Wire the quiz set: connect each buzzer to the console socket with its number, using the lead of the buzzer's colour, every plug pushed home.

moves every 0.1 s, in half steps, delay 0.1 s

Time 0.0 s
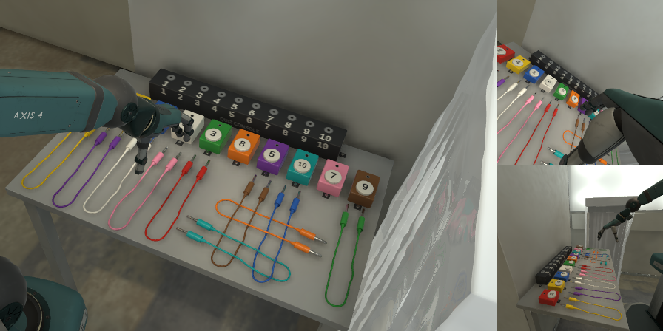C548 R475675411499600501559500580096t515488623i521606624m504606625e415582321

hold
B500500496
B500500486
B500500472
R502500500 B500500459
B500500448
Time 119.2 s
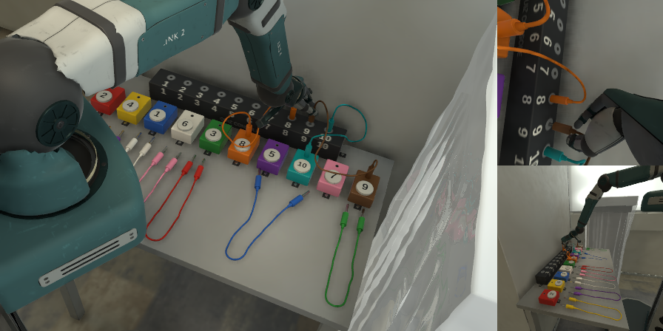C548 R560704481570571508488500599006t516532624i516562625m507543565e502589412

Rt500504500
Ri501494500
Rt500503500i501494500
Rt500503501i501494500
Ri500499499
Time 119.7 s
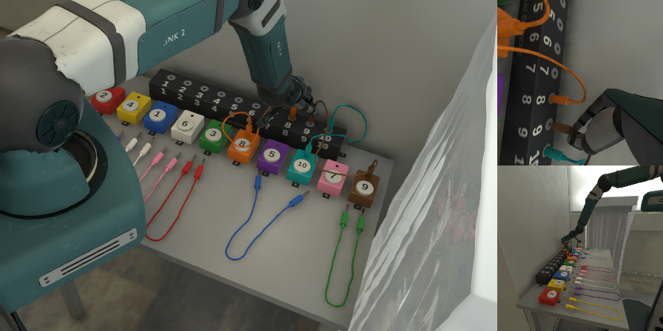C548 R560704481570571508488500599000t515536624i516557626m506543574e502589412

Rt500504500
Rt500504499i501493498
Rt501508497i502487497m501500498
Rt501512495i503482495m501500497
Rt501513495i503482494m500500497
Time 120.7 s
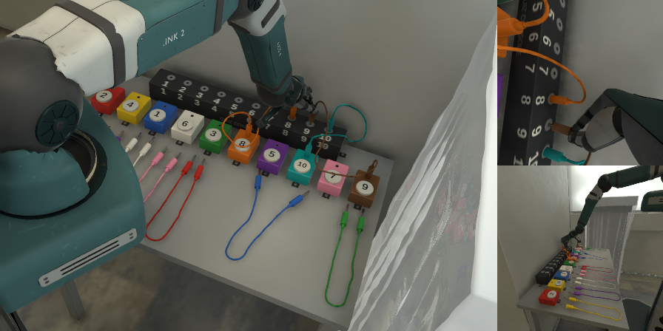C548 R560704481570570509488500599000t515538624i516554626m506544569e502589412

R502532496m500500497
R500538496
R500540494m500500497
R500538494
R500524498
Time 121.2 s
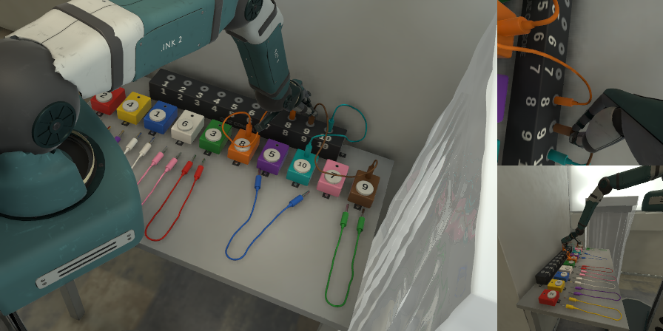C548 R559708481571570509488499599000t513538624i516554626m506544565e502594411

Rm500501499
hold
hold
R500510494i503484494
R500502494t503507498i501492497m500500503
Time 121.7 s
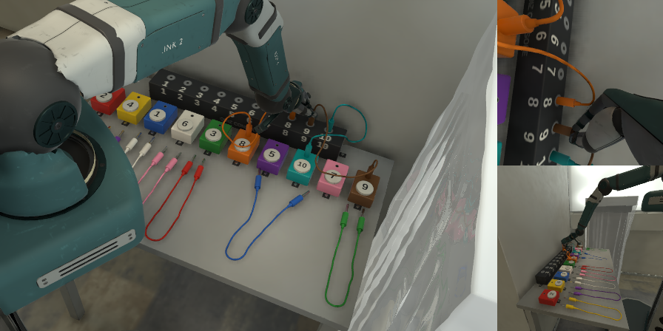C548 R559708482571570509488499599000t513538624i516554626m506545563e502594411

R502502496t503496500i500504499m500498507
R500500496t502491500i499510499m500500508
R486488495t501490500i499511499m500500507
R470468492500498500500i499510499m500500505
R455450482500496502500t500497500i500504500m500500502
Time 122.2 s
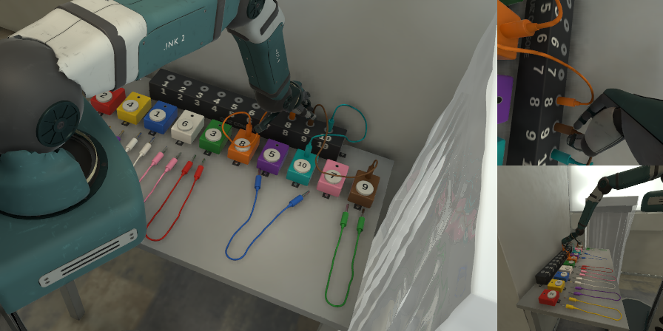C548 R558707481570571509488500599007t515531624i516562625m506544571e502591412

R448440469502500506500m500500501
R455440450513516519500i500499500
R465446438524530533500
R475460435528538539500
R479476437530540541500i500499500
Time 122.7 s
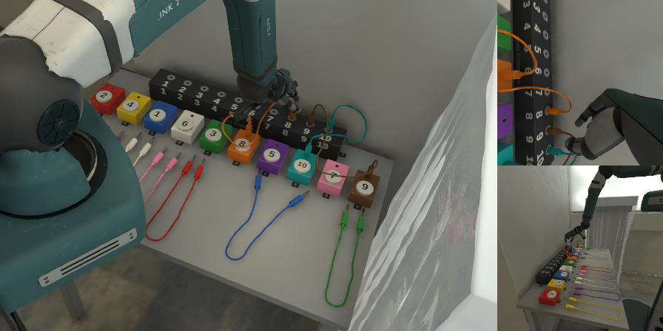C548 R546693470561579509498490599012t515528624i515566625m506544574e500569411

R481492441530542541500
R483502443530542539500
R483508445532540538500
R483512447532540538500
R481516447532540538500
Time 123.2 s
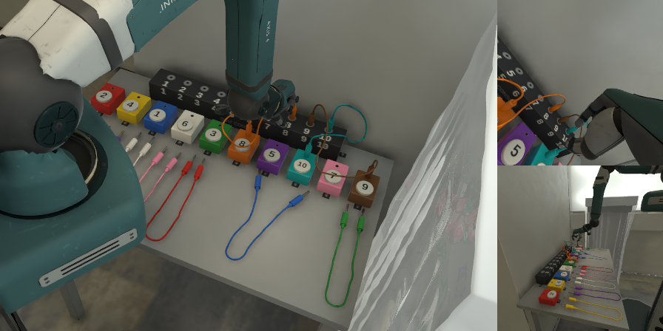C548 R539691455533593516542470586012t515528624i515565625m506544574e503563407

R481518447532540538500
R481520447532540536500
R481522447532540536500
R481526447534540536500
R479536449534540534500
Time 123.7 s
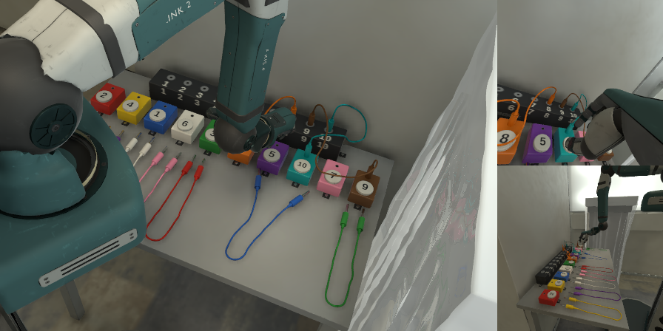C548 R533696442509593537580471553012t515528624i515565625m506544574e507568405

R482552455536540534500
R486564463534538534500
R493574474530532531500
R497580486525526525500
R500570492515514513500
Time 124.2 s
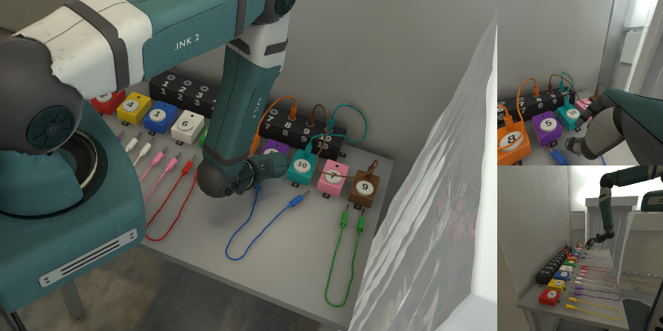C548 R528710432499578562598490514012t515528624i515565625m506544574e512587403

R502550496
R502526498
R502508498
hold
R500500498500500500500
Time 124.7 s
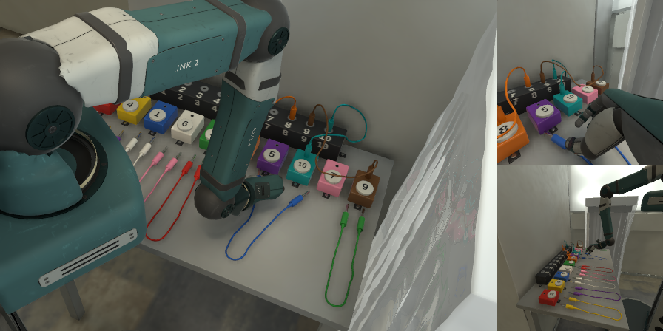C548 R528721432499574567600495508012t515528624i515565625m506544574e511599402

R500502502
R499508516500498500500
R498518532500494500500
R498530538498492500500
R500538534498494500500
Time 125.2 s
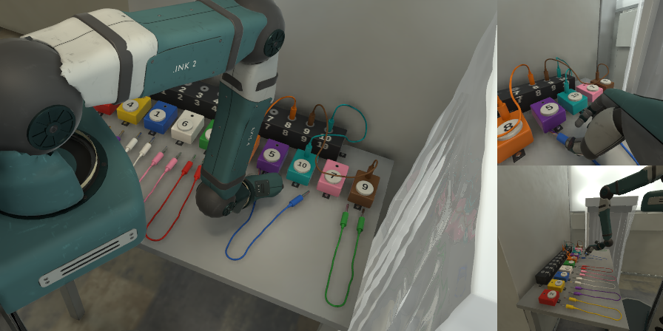C548 R528724436497574567599495510012t515528624i515565625m506544574e510601403

R499538520
R498528506500498500500
R500516500
hold
hold
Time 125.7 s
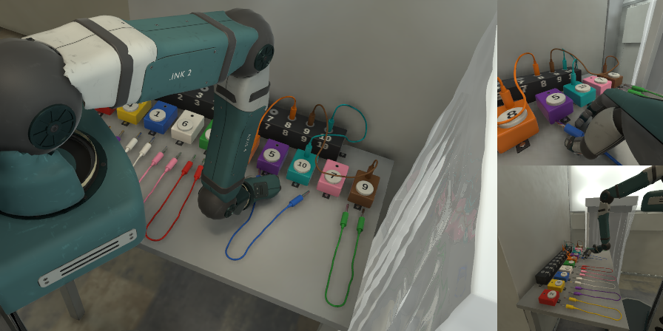C548 R527731440495574567599495513011t517529624i515565625m506544574e507608404

Rt497499501
Rt497502500i500496500
Rt498503500
Rt498504500i500496500
Ri500496500
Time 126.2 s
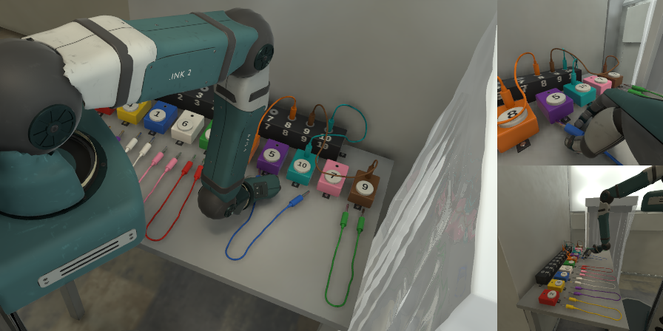C548 R527731440495574567599495513008t517530624i516562625m506544574e507608404

Rt497503500i500496500
Rt497504500i500496500
Rt497501500i500499500
Rt498507498i501494498m500500499
Rt498513496i502488496m500500497
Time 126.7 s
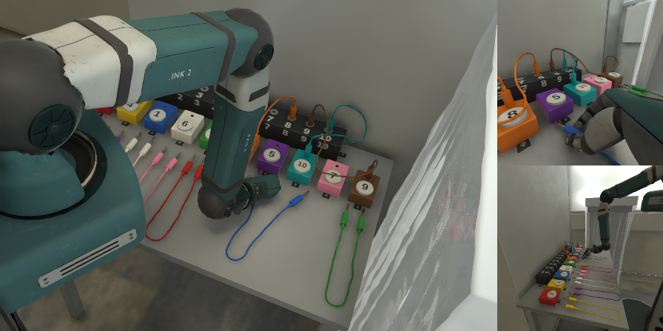C548 R527731440495574567599495513005t518532625i516560626m506544574e507608404

Rt499517494i503485494
Rm500500497
Rt499517494i503485494m500500497
Rt499516495m500500497
Rm500500497
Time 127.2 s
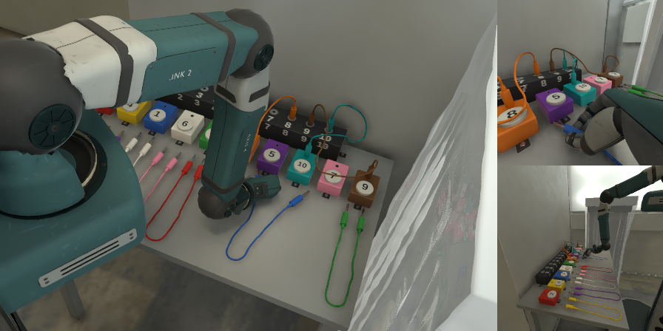C548 R527731440495574567599495513002t518534624i517558625m507544569e507608404

Rm500500497
R500502496
R493500478500502500500m500500497
R484496457500504500500
R475486437500506500500
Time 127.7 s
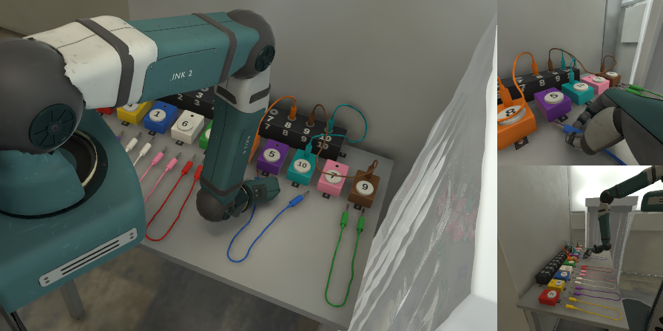C548 R526731437496574567599495512002t518534624i517558625m507544565e507608404

R471472431500506498500m500501498
R476434455494498494500t502514495i501486495
R479402485485486489500t503516495i501485495
R454404496479472481500t504516495
R420424494477460475500t504515495
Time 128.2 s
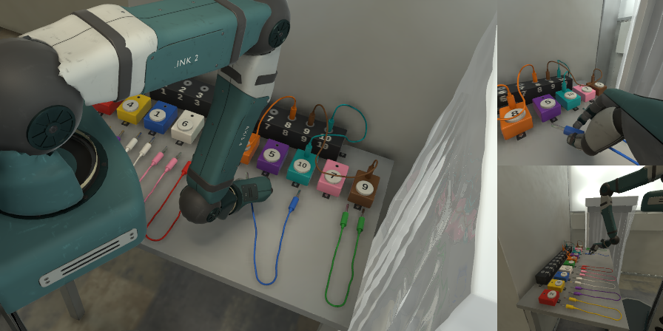C548 R520715425498579561598490517003t515534624i516558625m507545563e511596403

R398452501475450471500i502484494
R388472512472442469500
R389486520474438467500
R393490523476436467500
R397492525478436465500
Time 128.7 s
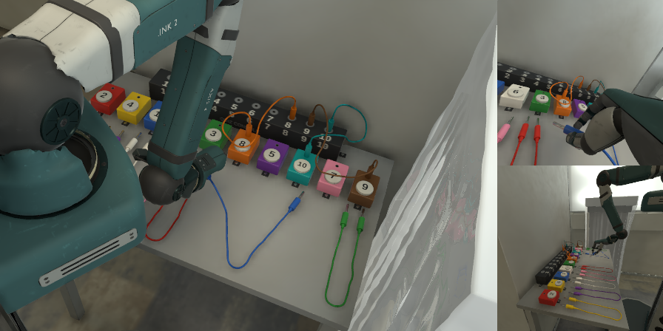C548 R493706426498592539572474565002t518535624i516558626m507545563e497586415

R397494527480434463500
R399496527484434463500
R399496527486434463500
R401496525488434461500
R403494529490434460500
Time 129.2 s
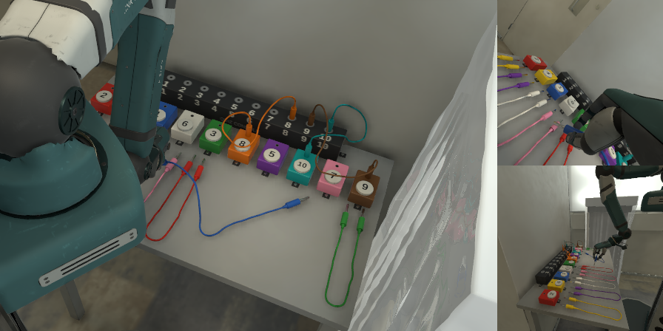C548 R468705432513596526512472595002t518535624i516558626m507545563e472582426

R412494542492436460500
R425496558494442460500
R452496575496450460500
R476494589498458460500
R501494596498466462500
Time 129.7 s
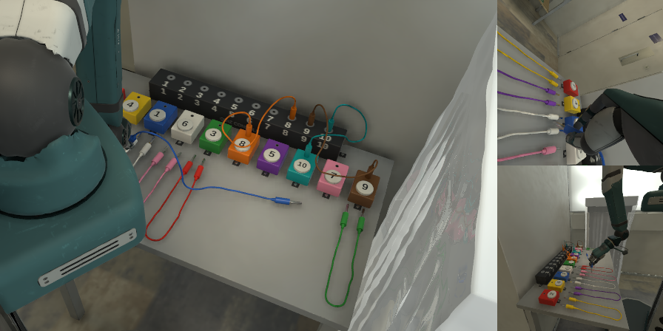C548 R452704447534588533453486587002t518535624i516558626m507545563e451575428

R515496599498470462500
R525498605498472462500
R529496609498474464500
R534496610496478466500
R535498604497482472500
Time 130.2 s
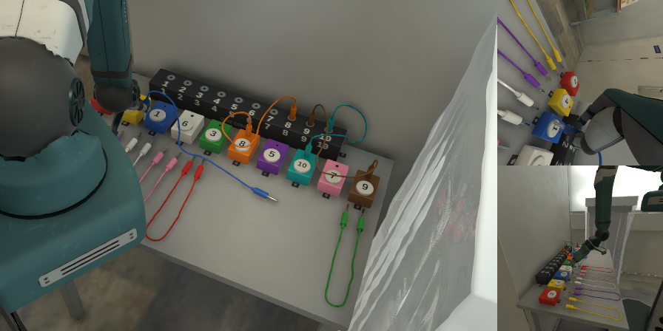C548 R458702476553573543430508571002t518535624i516558626m507545563e451571427

R533508590499490482500
R528520573500498492500
R518530545
R507536520
R500524504
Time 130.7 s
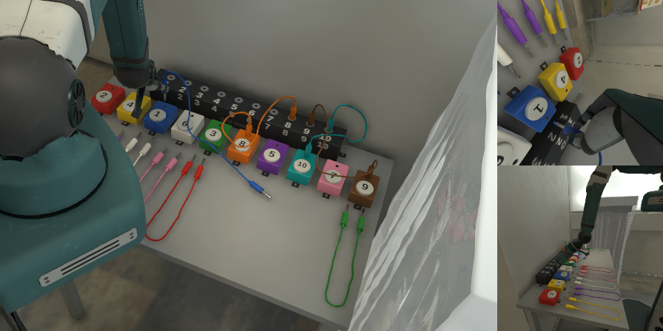C548 R465707495559567545428518567002t518535624i516558626m507545563e455579428

R498508500t501512496i502487495
Rt500507498i501491497
Rt500505498i501493497
R500502498502500500500
R498506498506498498500i501493498
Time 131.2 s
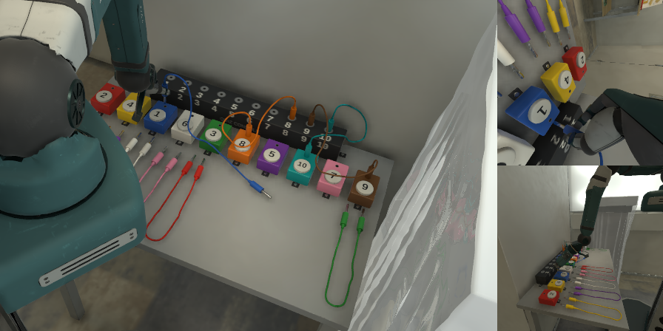C548 R465709496559567545428517567004t518533624i516558625m507545563e455582428

R498510496510496496500t501507498
R498512498
R500512498
R500512500
R500512500
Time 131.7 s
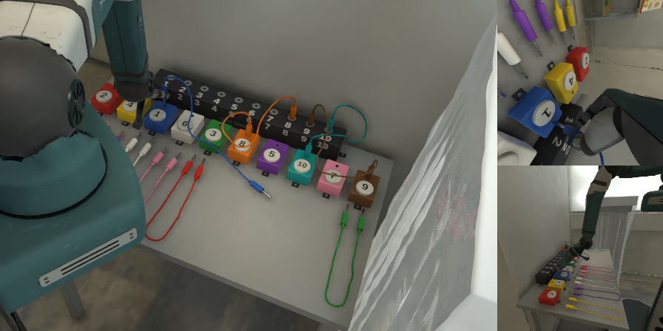C548 R465712495559564549427516567004t519533624i516559626m507545563e455586428

R500508500
hold
hold
hold
R500502500t500510498i502490497
R500504500498498498500t500510497i502489496
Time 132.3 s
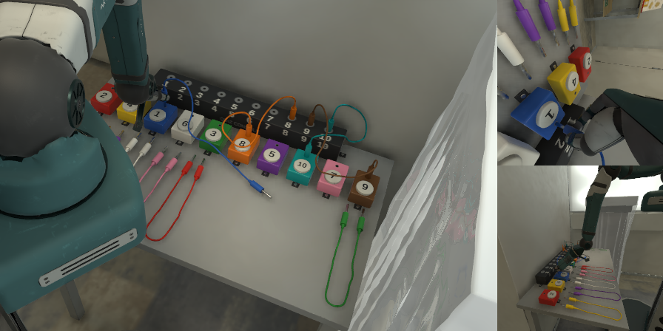C548 R465713495559564549427516567004t519533624i516558626m507545563e455588428

R500508500t500511497
R500512500i501488496
R500514500
R500514500t501513496i502487495
R500512498t503516495i503484494
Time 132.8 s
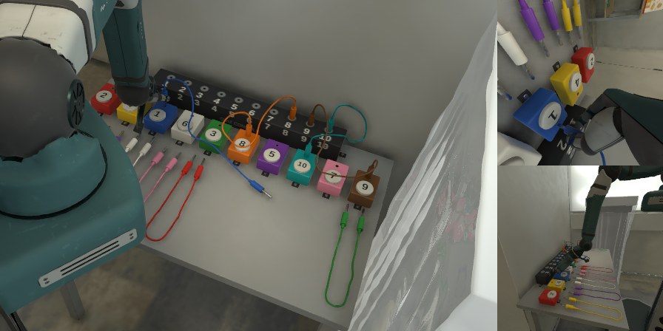C548 R465715496559563550427517566003t517534624i516558625m507545563e455590428

Rt502518494i503482493
Rt503521493i504480492
Rt503523491i504478490
Rt502518494i502482493
Rt500506498i497494498
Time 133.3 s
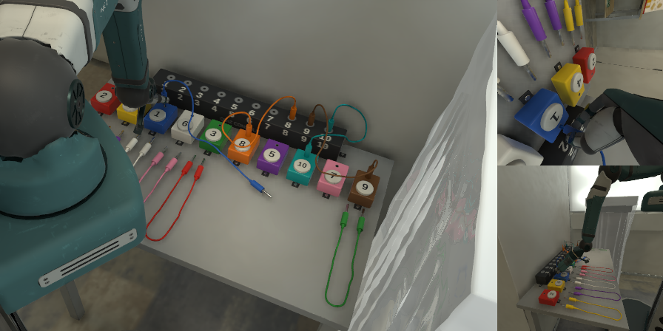C548 R465716496559563550427517566002t519535624i520557626m507545563e455590428

R502500498500502502500t499499500i499501500
R502488500502508510500t500497500i499503500
R504476500507516518500t500497500i499503500
R506468500509518524500
R504472500509518522500t500499500
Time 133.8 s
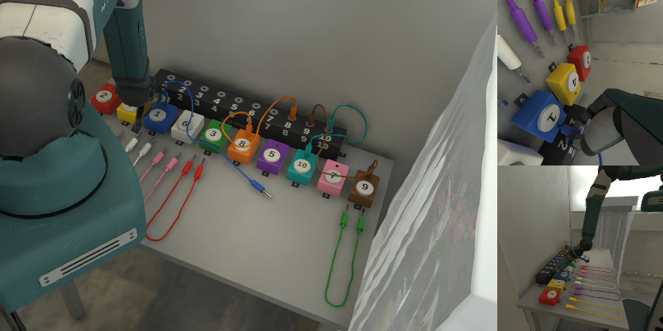C548 R465714496558566548430510571006t517532624i516560626m507545563e455588428

R504482502507510514500
Rt499500500i499502500m500500502
Ri500502500m500500504
R500500500500500500500m500499505
Rt499505500i501494500m500499510
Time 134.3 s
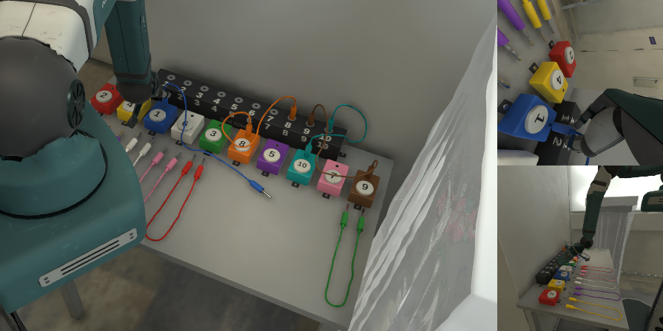C548 R465710496554570546436500577008t517531624i515563626m507545565e456585428

hold
Rt499505500
Rt499505500i500493500
Rt499504500
Rt500505500i501495499
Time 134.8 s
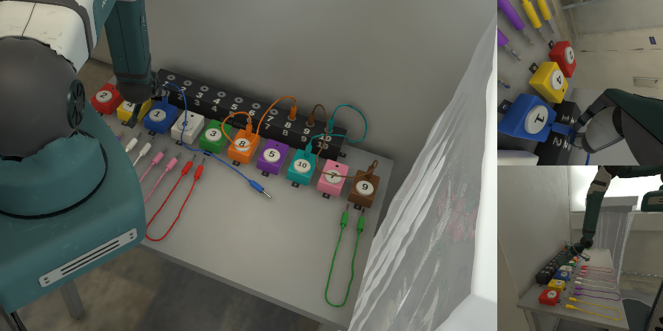C548 R465710496554570546436500577000t515536625i516557626m507544574e456585428

Rt500504499i501493498
Rt501510497i502487496m500500498
Rt501516495i503483494m500500497
Rt501516494i503483493
Ri503483494m500500497
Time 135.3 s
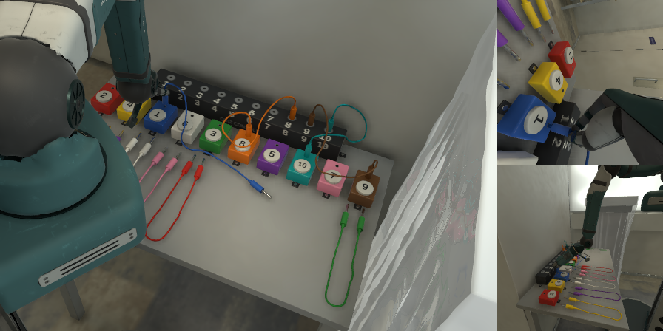C548 R465710496554570546436500577000t515537625i517553626m507544572e456585428

Rm500500497
R502502498m500500497
R502510498
R502518498m500500497
R502526498t501513496i498487495m500500497
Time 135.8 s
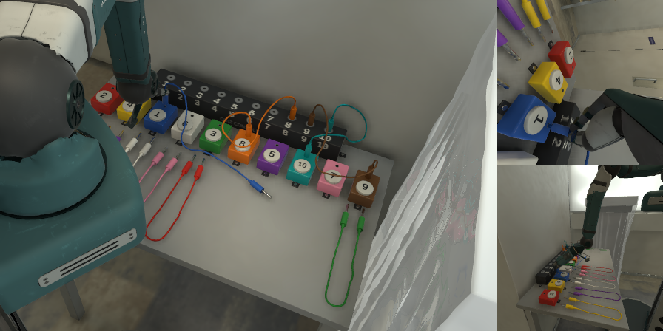C548 R465710496554570546436499577000t515537625i521551626m507544568e456586428

R502534496t501509498i497492497m500500497
R504538496
R506538498m500500501
R506534498
R504522498
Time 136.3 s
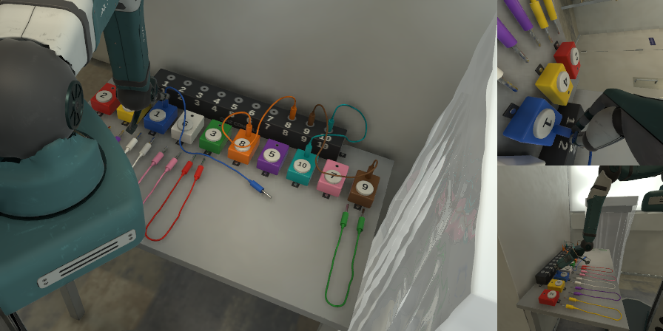C548 R465714496554570547436499576000t512537625i517552626m507544566e456590428

hold
hold
R504510498t504508498i501493498m500500502
R504502498t504501499i500501500m500500504
R504502500t503494500i499510500m500500506
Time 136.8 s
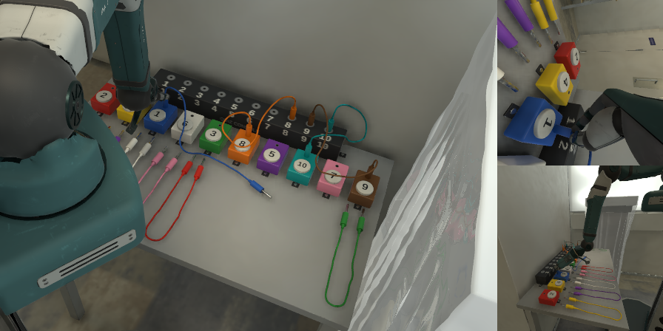C548 R465714495554570547436499576000t512537625i516552626m507544568e456590428

R502500498t503491499i499510499m499500506
R491486488498498500500t501491500i499514499
R479468477500496500500t500495500i499512499m500500502
R466448462500494500500t500498500i499505500
R459432446498494502500i499500500
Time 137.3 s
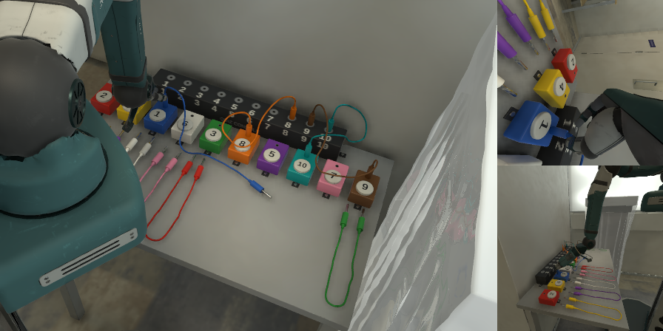C548 R462709492553570547434500575013t515528624i515567625m506544575e455585428

R461420432496498508500i500498500
R474418421495506516500i500498500
R518436417493520522500
R562460419491534524500
R595488433491544526500
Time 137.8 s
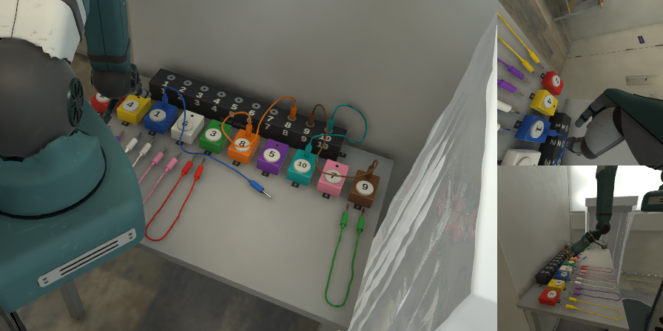C548 R458691472547579540441495580012t515528624i515566625m507544575e452562425

R613506444491552528500
R622514448494556530500
R624514448496558530500
R625516446496560530500
R625516446497560528500
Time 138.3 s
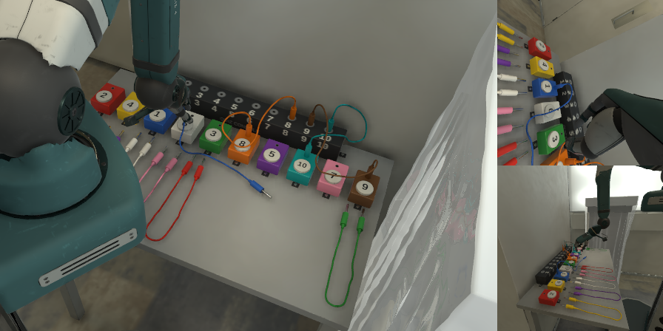C548 R487693456536592514488490599012t515528624i515565625m507544575e472558421

R623516446499558526500
R623518444501558524500
R619532446503554522500
R608548451503548518500
R574566464501534514500
